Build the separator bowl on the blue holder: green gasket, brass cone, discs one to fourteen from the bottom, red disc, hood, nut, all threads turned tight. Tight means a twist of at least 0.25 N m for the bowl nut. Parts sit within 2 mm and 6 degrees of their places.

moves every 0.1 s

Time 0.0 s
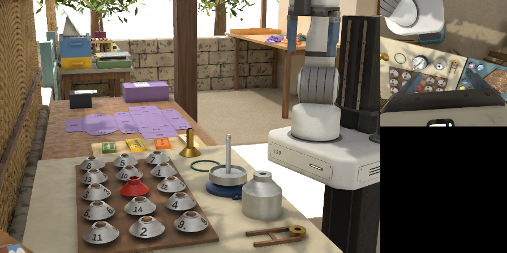C516 R571530521499600501554501416110e602462608

hold
R496506506501499499500
R490515514501496498500
R483526523502494496500
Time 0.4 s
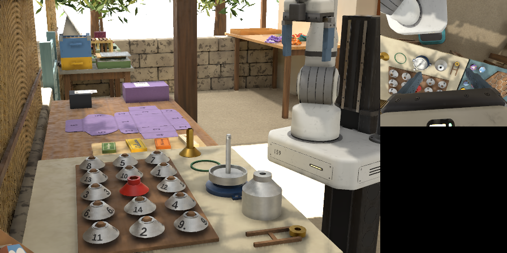C516 R568534525501600502557501418110e603462608

R477533530503492495500
R474537534504491495500
R474538535505491496500
R474538535505491496500
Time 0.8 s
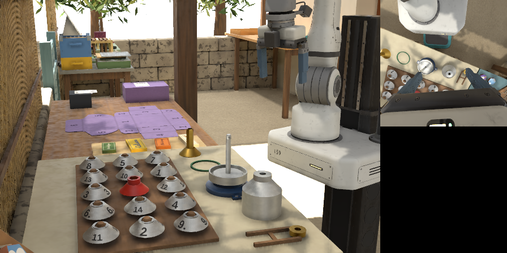C516 R558550539509599508567500426110e605462606

R474538535505490496500
R474539535505490496500
R473539535505491496500
R473539535506491496500
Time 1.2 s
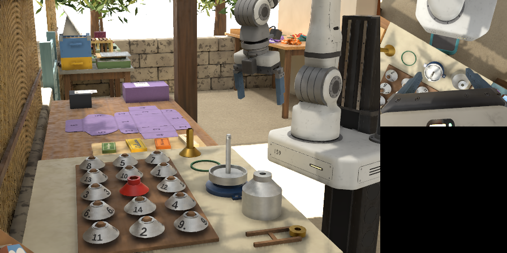C516 R547566554514598516577499436110e600461598

R473539535506490497500
R473538535506490497500
R474538535506491497500
R473539535507491497500
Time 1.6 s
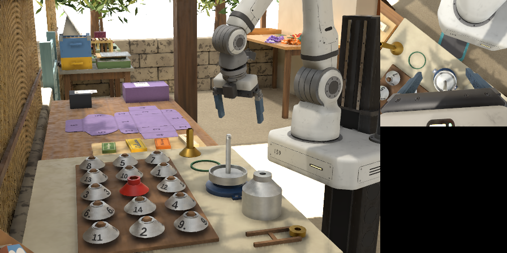C516 R536582569517595527585499447110e586462589

R473539535507490497500
R473539535507490498500
R473539535506490498500
R473539535507490498500
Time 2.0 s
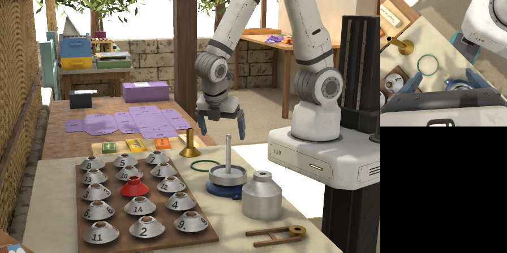C516 R525599584517591537591499459110e566467583

R472539535507490498500
R474537532506491499500
R478533528506492499500
R485526520505494500500
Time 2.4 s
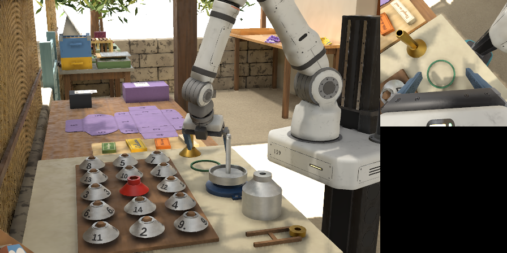C516 R516614597515587547596499471110e546477581

R491518509
R497510502
R499505500
hold
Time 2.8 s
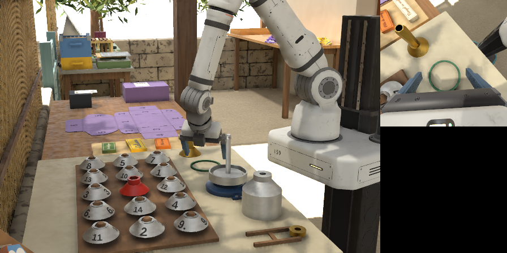C516 R514618599514587548596500472110e541481580

hold
hold
R500506500
R501512501
R500515501
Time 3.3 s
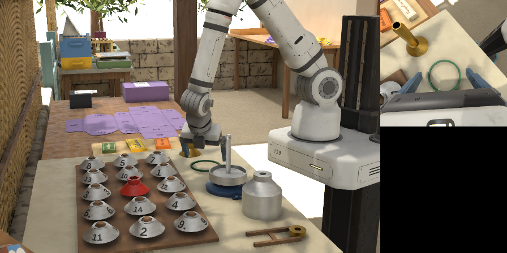C516 R515620599514586548596500472110e539483579

R500514500
R500511500
R500507500
hold
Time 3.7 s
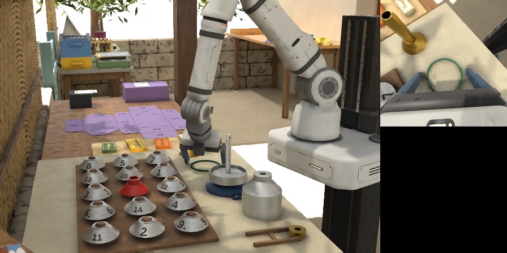C516 R514625599514586548596500472110e535486578

R500501500
R500501500500500500474
hold
hold
hold
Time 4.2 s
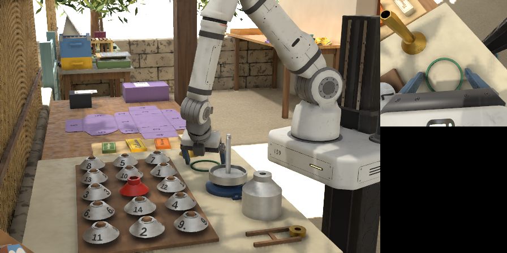C516 R515625599514586548596500472100e535486578

hold
hold
hold
hold
R501487499
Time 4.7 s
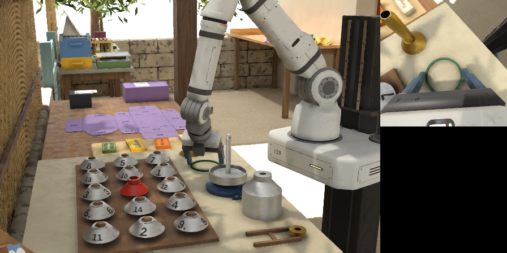C516 R515625599514586548596500472094e535486578

R502473495
R506462485
R509458475
R510456468
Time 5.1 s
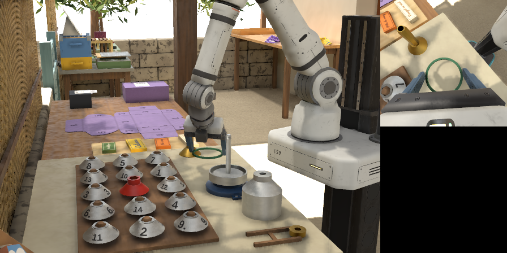C516 R517611593513587548596500472094e548477578

R511457466
R512458466
R512459465
R512461464
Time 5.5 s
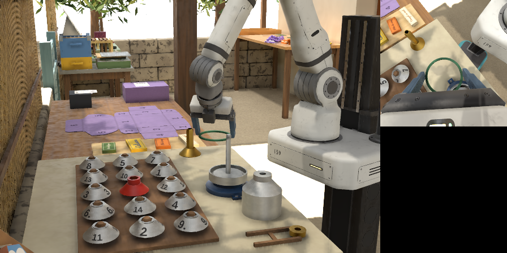C516 R521593578513586548596501472094e564469577

R513466462
R514480456
R515496453500500499500
R511515465
